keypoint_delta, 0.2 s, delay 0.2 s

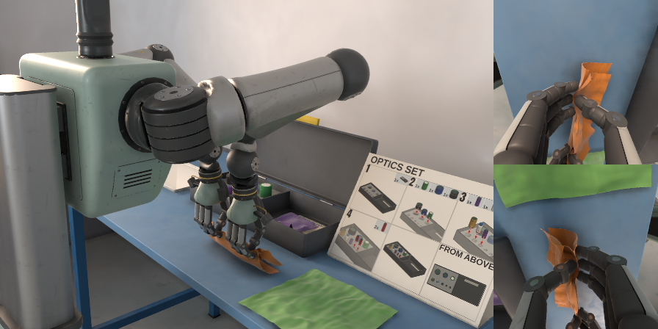R 19 583 1152, 9 99 7, -77 11 -63, 0, tips 0 -7 142, 23 7 145, 0 10 146, -23 7 145. L -70 584 1266, 9 99 7, 77 -11 63, 0, tips 0 7 143, 23 -5 145, 0 -11 147, -23 -6 145. Base. Camera 647, 1 30 95, 100 -2 0

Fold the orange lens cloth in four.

R472521477512496510512499510t500505498i500498499m500494498r500498499 L471521477514495510514498510t500494498i500501499m500508497r500502499 B500500500
